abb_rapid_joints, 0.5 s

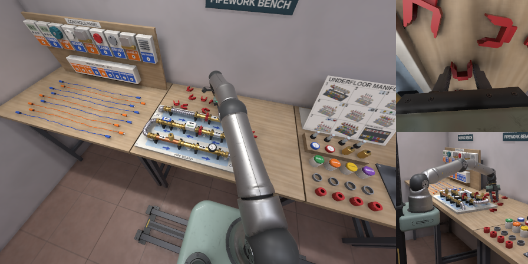R joints -25 74 -10 38 -5 74 113, 712 215 16, 1 -26 -97, 100 0 1, 44. Torso joints 525. Base. Camera 3 170 707, 57 16 -81, 27 -96 0
MoveAbsJ [-25.2,73.7,-9.9,37.9,-4.6,74.1,113.4], vmax, fine, tool0;
g_MoveTo 43.7;
Set_torso [524.9];
Set_base [0.0,0.0,0.0];

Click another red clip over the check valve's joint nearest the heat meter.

MoveAbsJ [-21.1,68.4,-5.2,45.8,0.0,67.4,109.1], vmax, fine, tool0;
g_MoveTo 51.4;
